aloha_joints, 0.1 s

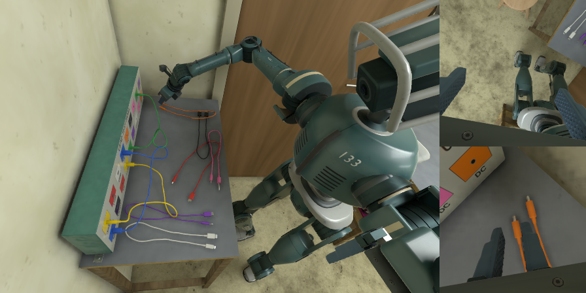R joints 84 88 -101 93 61 -58 65, 437 -604 63, 33 -36 -87, -73 -68 1, 22. L joints 158 52 -118 98 -47 112 -135, 340 279 445, 0 0 -100, 0 -100 0, 110. Torso joints 414. Base. Camera 560 215 740, -33 -56 -76, -93 34 15
[2.755, 0.902, -2.059, 1.713, -0.816, 1.959, -2.357, 1.00, 1.468, 1.532, -1.761, 1.631, 1.067, -1.016, 1.128, 0.20, 0.414, 0.000, 0.000, 0.000]

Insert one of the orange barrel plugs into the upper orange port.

[2.755, 0.903, -2.059, 1.713, -0.816, 1.959, -2.357, 1.00, 1.442, 1.519, -1.775, 1.619, 1.055, -0.980, 1.150, 0.20, 0.414, 0.000, 0.000, 0.000]
